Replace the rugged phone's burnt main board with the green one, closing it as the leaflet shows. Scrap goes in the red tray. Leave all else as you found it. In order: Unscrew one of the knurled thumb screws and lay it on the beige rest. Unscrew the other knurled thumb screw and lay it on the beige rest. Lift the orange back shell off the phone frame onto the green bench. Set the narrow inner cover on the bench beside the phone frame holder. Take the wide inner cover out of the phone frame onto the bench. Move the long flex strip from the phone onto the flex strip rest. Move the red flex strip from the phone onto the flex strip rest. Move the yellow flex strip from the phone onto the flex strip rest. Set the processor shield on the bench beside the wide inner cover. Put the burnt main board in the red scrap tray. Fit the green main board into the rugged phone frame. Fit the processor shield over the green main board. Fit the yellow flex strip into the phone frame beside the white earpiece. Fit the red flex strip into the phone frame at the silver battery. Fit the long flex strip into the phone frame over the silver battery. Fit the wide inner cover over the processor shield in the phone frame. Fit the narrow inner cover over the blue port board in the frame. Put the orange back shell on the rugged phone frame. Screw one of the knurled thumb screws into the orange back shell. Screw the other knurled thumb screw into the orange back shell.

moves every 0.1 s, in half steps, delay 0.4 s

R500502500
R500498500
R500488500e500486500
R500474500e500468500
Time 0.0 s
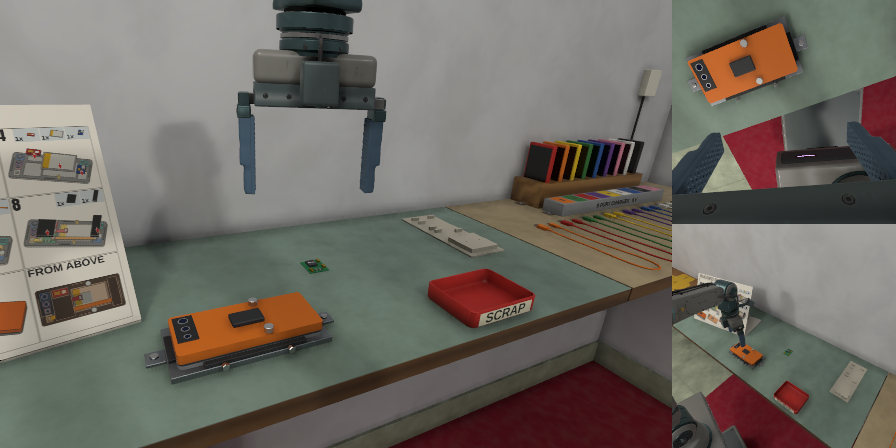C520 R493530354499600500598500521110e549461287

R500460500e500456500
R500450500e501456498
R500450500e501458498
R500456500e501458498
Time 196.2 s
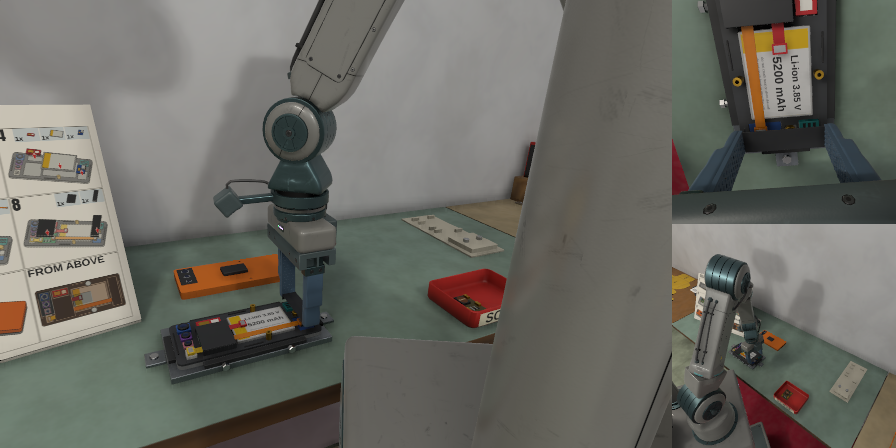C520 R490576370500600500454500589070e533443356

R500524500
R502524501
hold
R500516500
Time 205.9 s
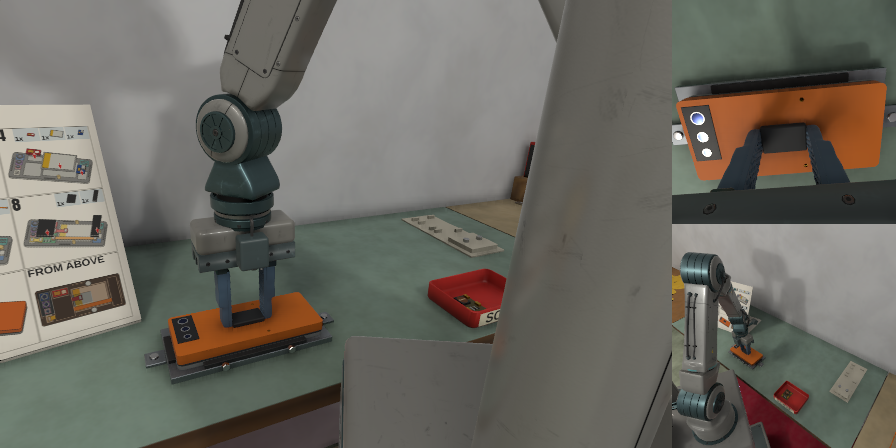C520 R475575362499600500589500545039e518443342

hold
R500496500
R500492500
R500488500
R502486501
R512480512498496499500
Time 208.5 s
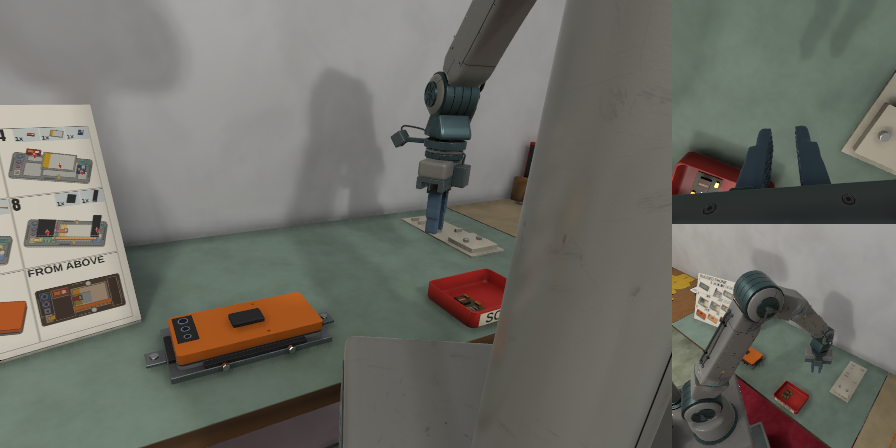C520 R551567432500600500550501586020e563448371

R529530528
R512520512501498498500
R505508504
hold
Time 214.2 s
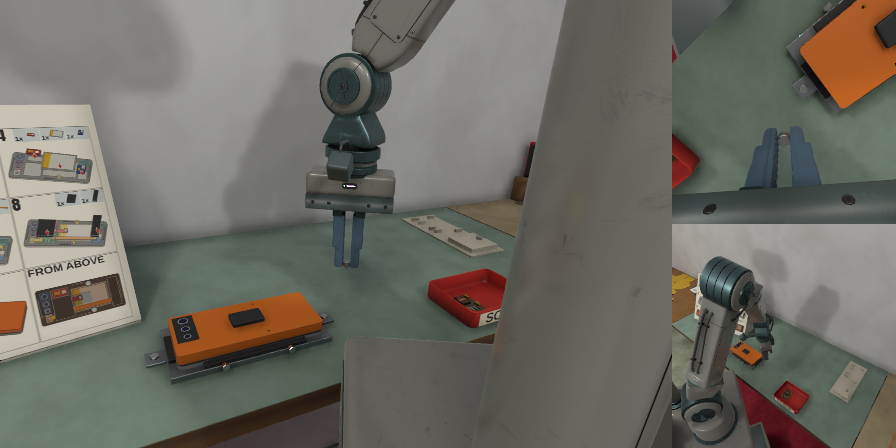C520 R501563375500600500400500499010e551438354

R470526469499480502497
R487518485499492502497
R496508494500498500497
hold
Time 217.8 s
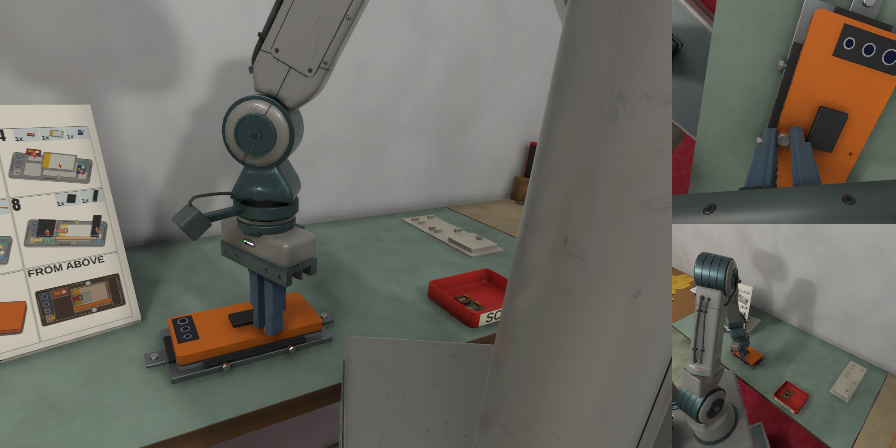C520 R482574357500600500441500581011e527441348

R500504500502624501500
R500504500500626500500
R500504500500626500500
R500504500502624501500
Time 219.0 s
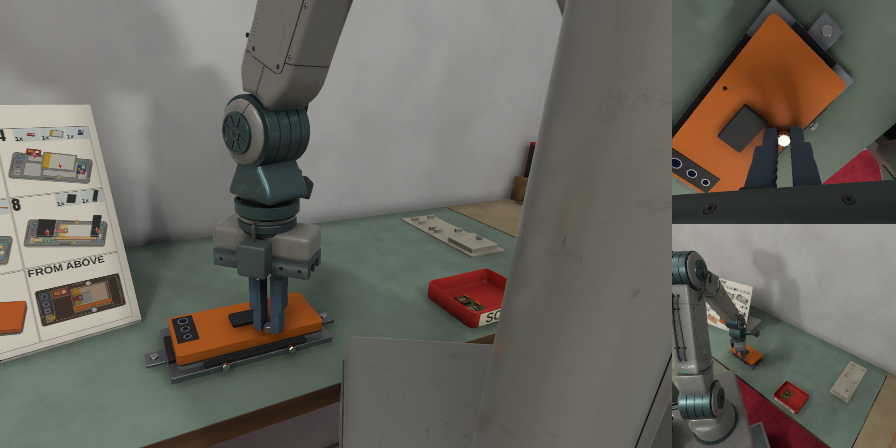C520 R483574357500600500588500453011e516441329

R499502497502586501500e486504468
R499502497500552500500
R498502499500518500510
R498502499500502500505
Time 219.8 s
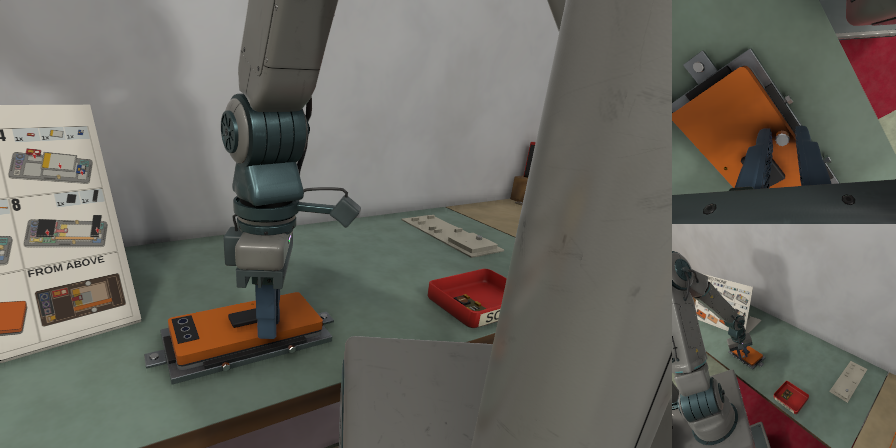C520 R483574356501600500499500400020e511442320

R500500500498376499500
R500504500498376499500
R500502500498378499500
R502502501498378499500
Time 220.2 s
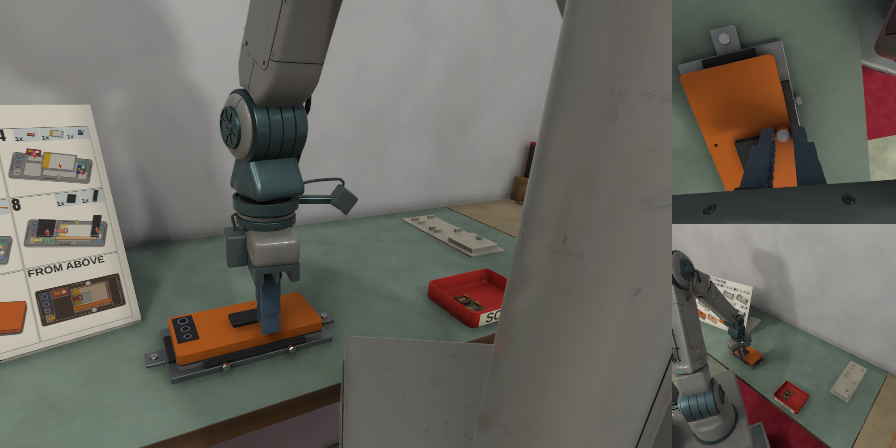C520 R483573357500600501553500415016e515440324

R500502500498378499500
R500504500497378501500
R500502500497378501500
R502502501500378500500
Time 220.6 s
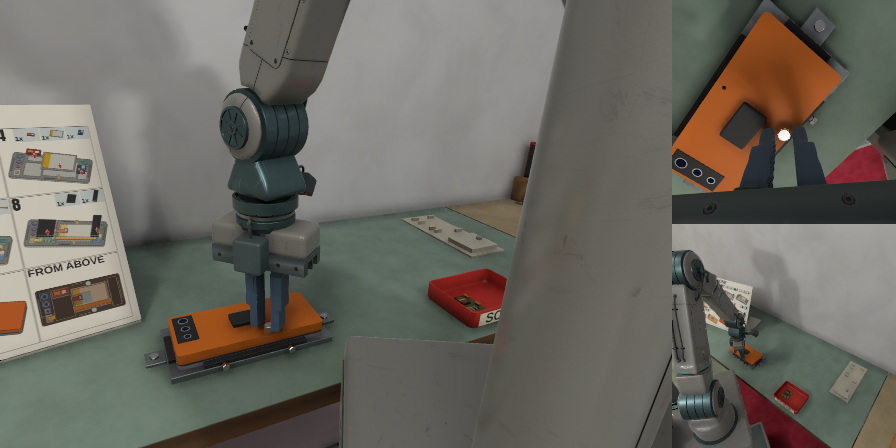C520 R482573357500600500599500489016e518440331

R502502501500376500500
R500504500498376499500
R500504500498378499500
R500502500498378499500
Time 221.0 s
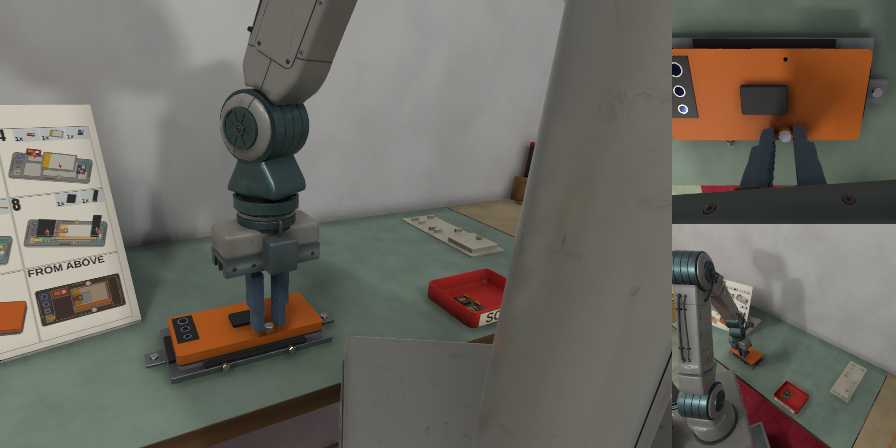C520 R482573357500600500571500571016e522439337

R501502498500378500500
R500502500500378500500
R500502500498378499500e520502524
R502502501498378499500
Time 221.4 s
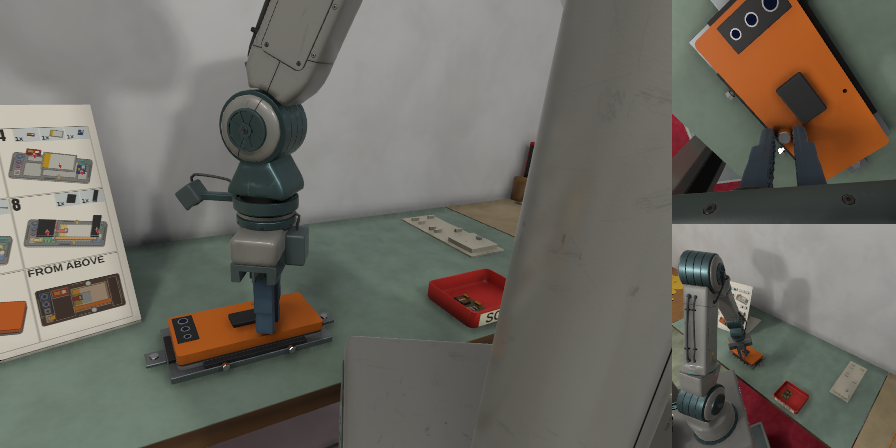C520 R482573357500600500488500599016e526440343

R502504501498378499500
R500504500497380501500
R500504500497382501500
R500508500500394500500
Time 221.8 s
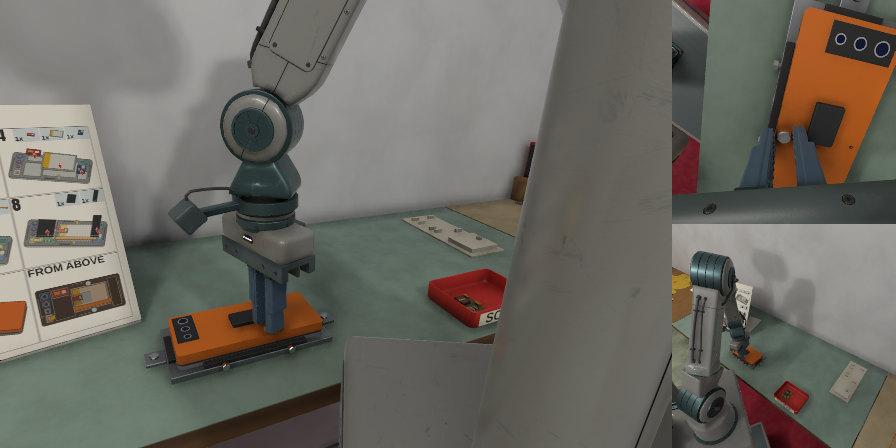C520 R482573357500600500415500553016e529441349

R500510500500412500500
R500508500500448500500
R500504500500480500491
hold
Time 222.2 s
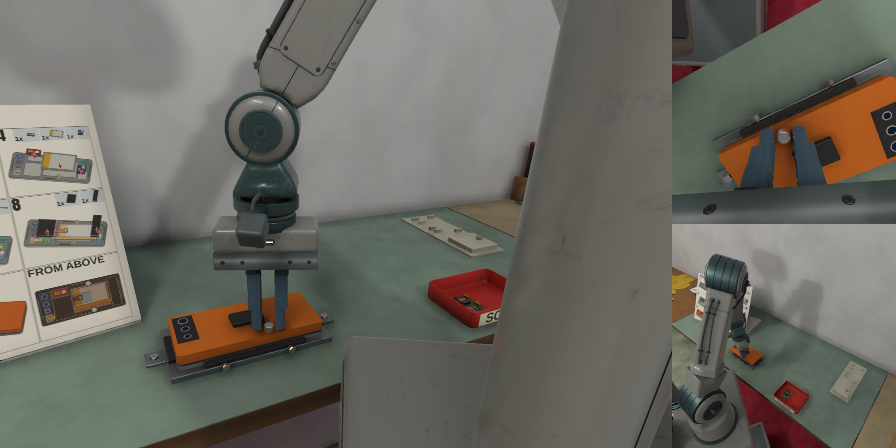C520 R483573357500600500404500472016e533444357

hold
hold
R501504498500502500496
hold
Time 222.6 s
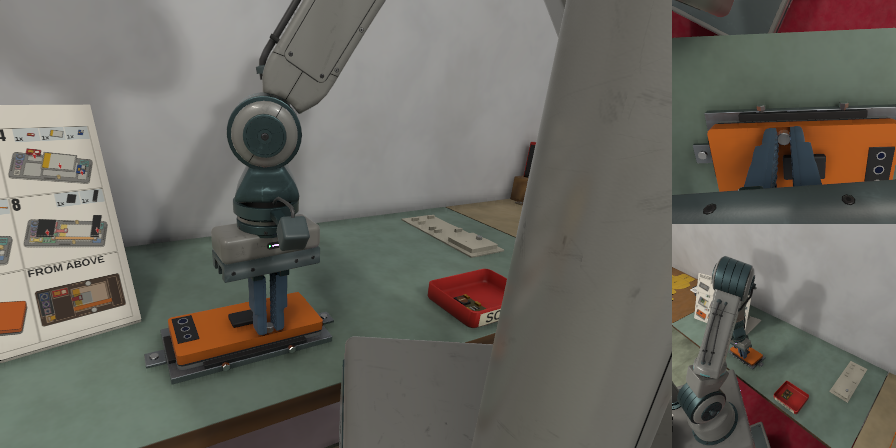C520 R482574357500600500413500450010e533445359

hold
R501504498500550500500
R501504498500600500500
R501504498500622500500
R501504498502622501500
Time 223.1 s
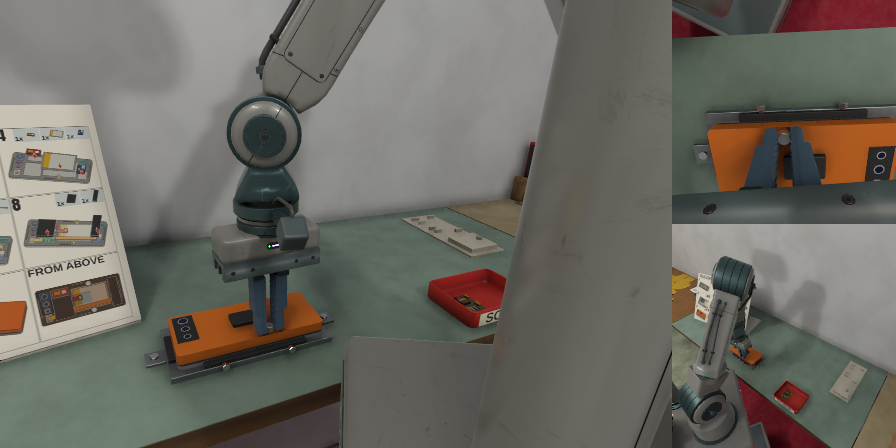C520 R482574357500600500413500451010e533445359

R501502498502624501500
R501502498502624501500
R499502497500624500500
R499502497500624500500
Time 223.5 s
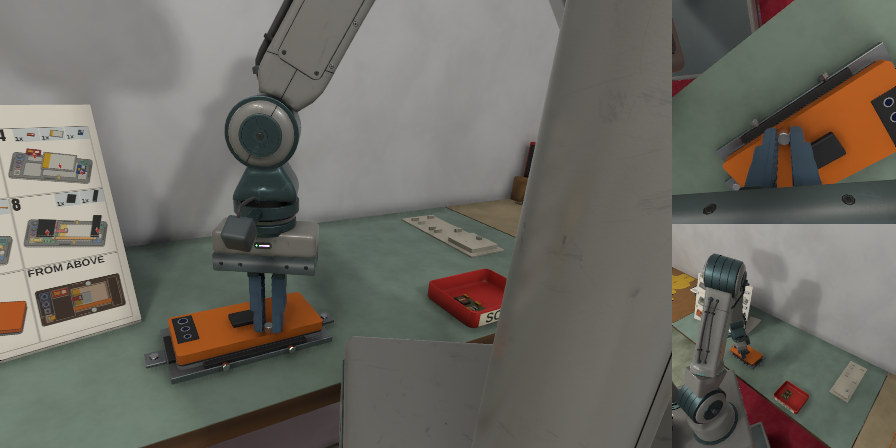C520 R483574357500600500404500526010e530443353

R499502497500624500500e481492459
R499502497502624501500
R498502499502624501500
R498502499500624500500
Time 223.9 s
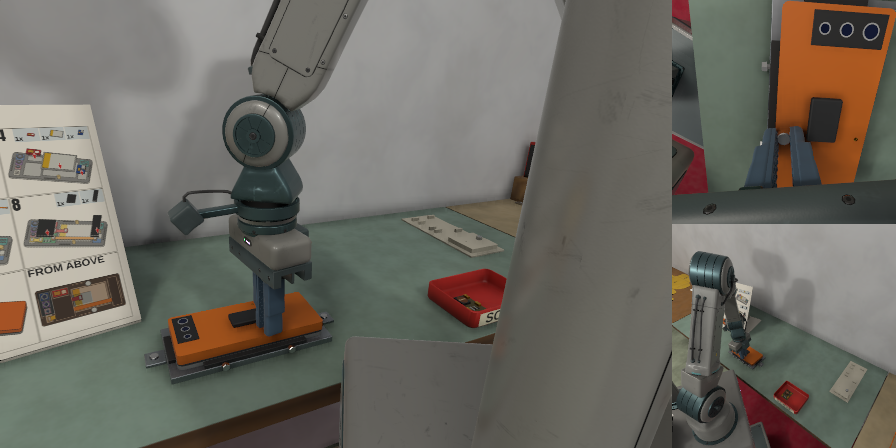C520 R483574357500600500461500592010e526441346

R498502499500622500500
R498502499502622501500
R498502499502622501500
R498502499502624501500
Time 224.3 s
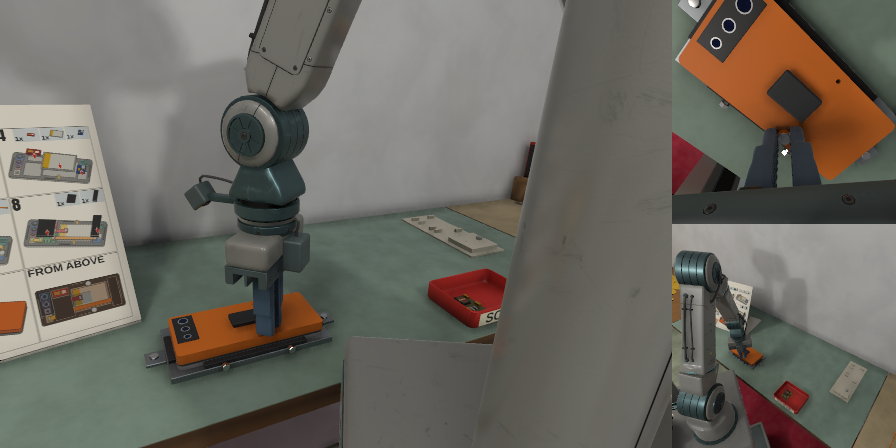C520 R483574357500600500548500588010e522440338

R498502499502624501500
R498500499502622501500
R498500499502622501500
R498500499502624501500
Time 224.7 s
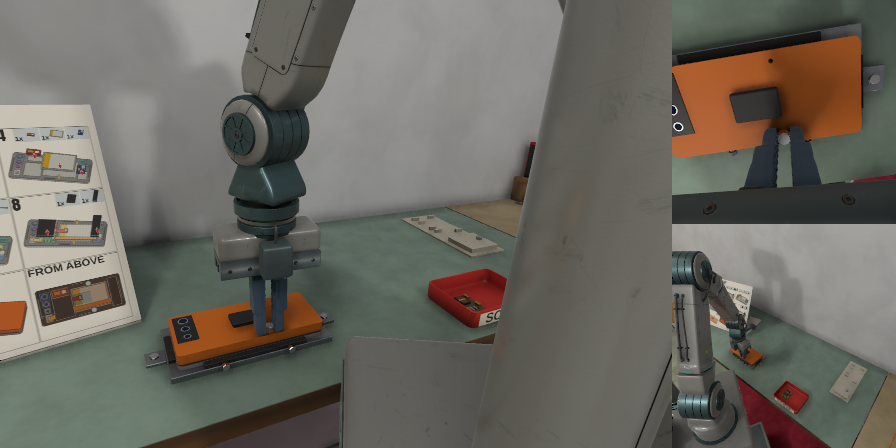C520 R483574357500600500598500517010e518440332

R498500499502624501500
R498500499501620503500
R498500499501606503500
R498500499502586501500
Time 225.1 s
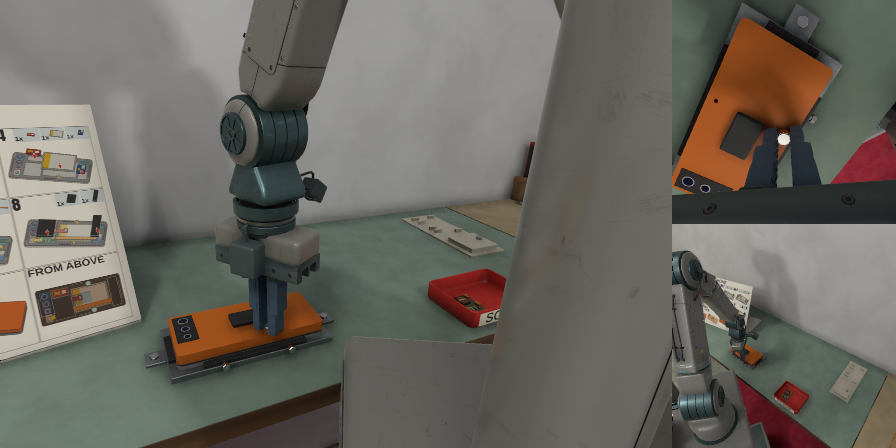C520 R483574357501600500575500434010e514441326

R498500499500550500500
R498500499500518500510
R498500499499502502505
R499500502502490501500
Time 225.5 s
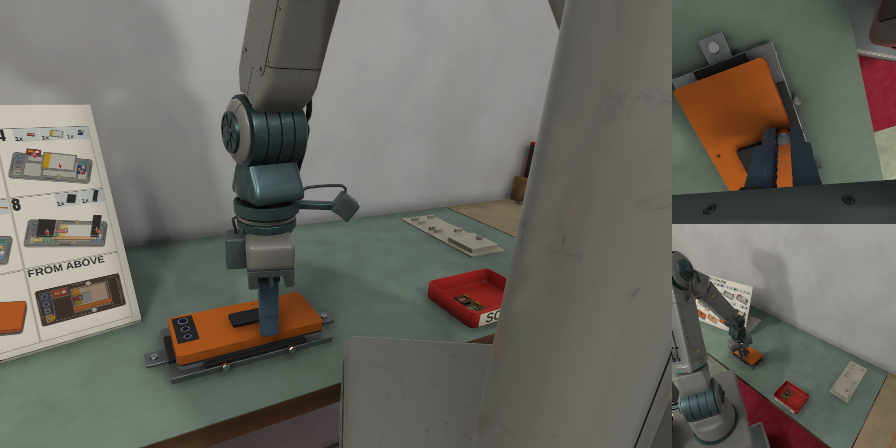C520 R483574357500600500507500400010e511442320

R502496501500448500500
R502494501500404500500
R502496501498382499500
R500500500498378499500
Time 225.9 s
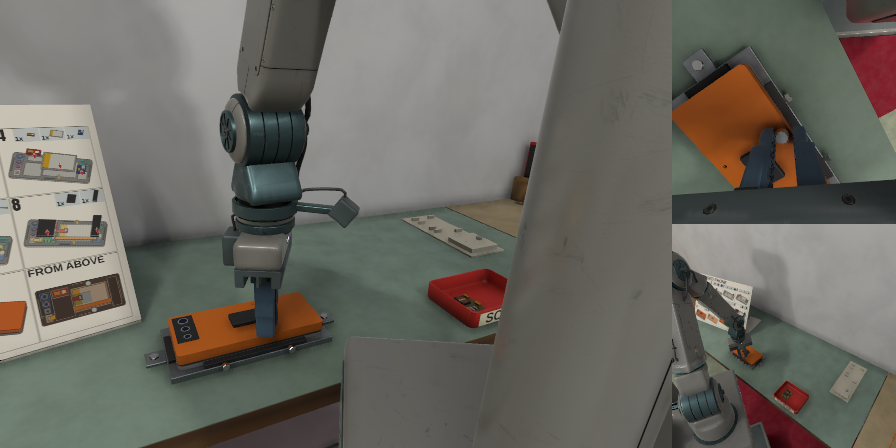C520 R482574357500600500501500400015e511442320

R500502500498378499500
R502502501498378499500
R502504501498378499500
R500504500497376501500
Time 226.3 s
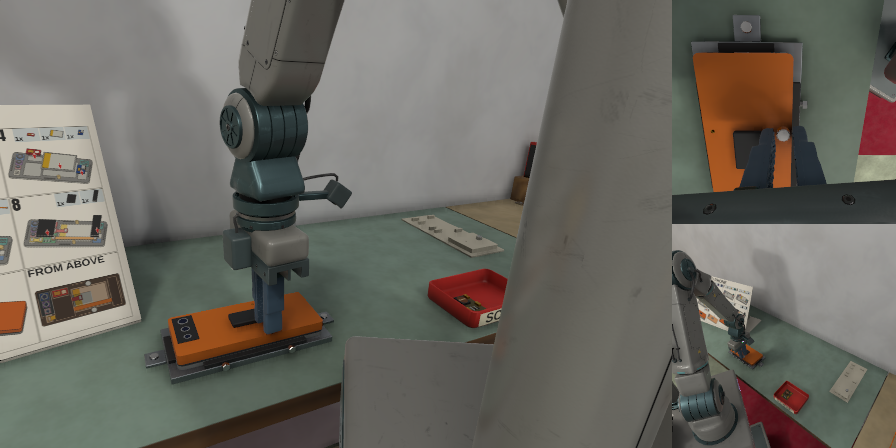C520 R482573357500600500571500430015e515440325

R500502500497376501500
R502502501500378500500
R500502500500378500500
R500502500498378499500e515498520
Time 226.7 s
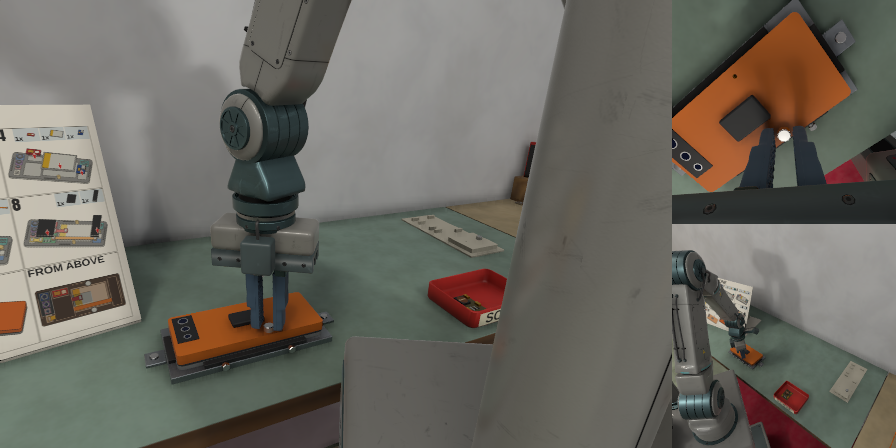C520 R482573357500600500599500512015e519440332

R502502501498378499500
R501504498498378499500
R500504500498378499500
R500502500500378500500
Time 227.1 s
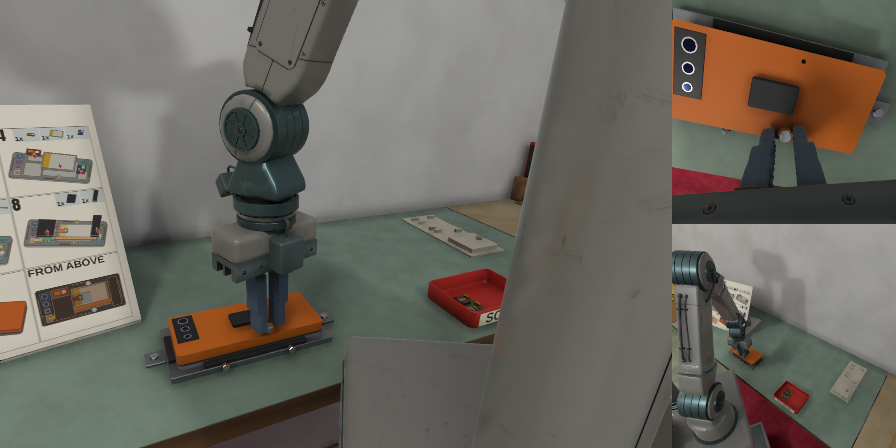C520 R482573357500600500553500585015e522440337

R500502500499376502500
R500502500498376499500
R502502501498378499500
R500502500498378499500
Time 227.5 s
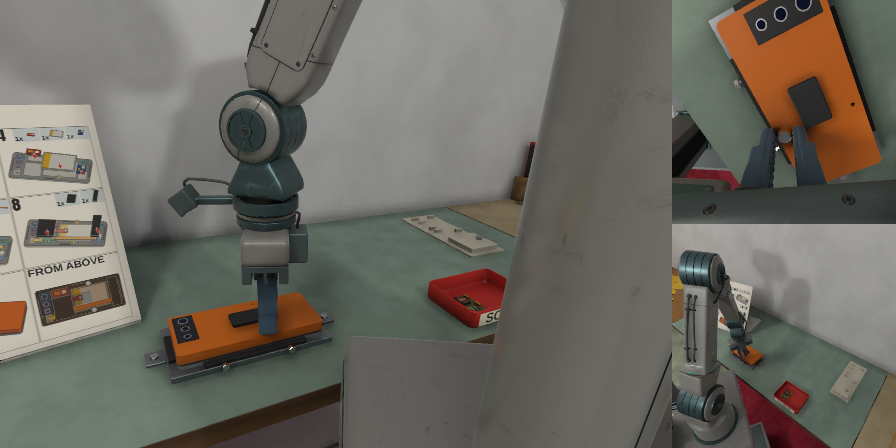C520 R482573357500600500467500594015e525440343

R500502500499380502500
R499504502499384502500
R501508498498394499500
R500512500498412499500
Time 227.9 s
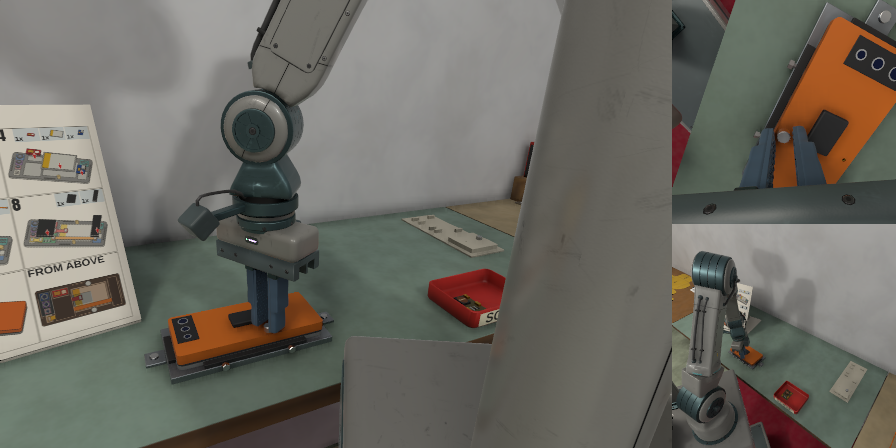C520 R482573356500600500405500533015e529442350

R500510500500448500500
R500504500500480500492
hold
hold
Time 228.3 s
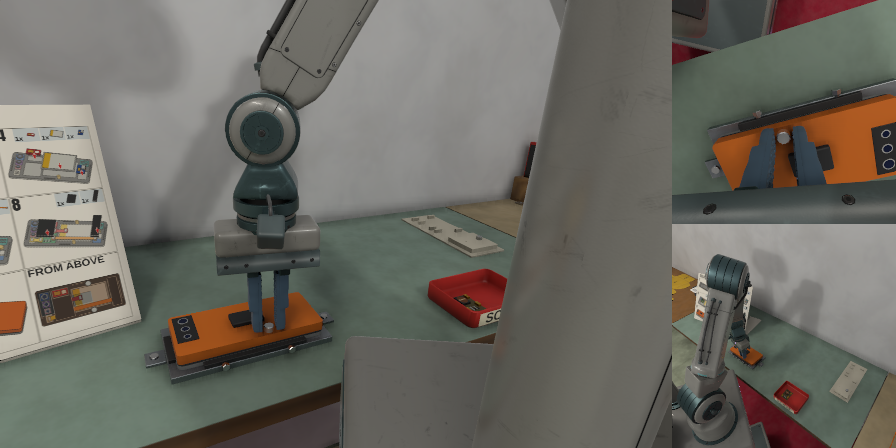C520 R482574357500600500409500458015e533444358

hold
R500502500500502500496
hold
hold
R501502498502550501500
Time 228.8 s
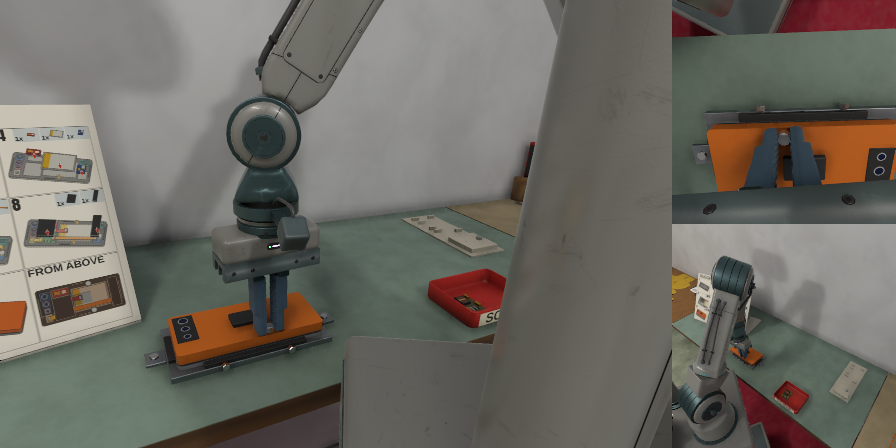C520 R482574357500600500413500450011e533445359

R501502498502600501500e484484458
R501502498502620501500
R501502498500622500500
R501502498500624500500
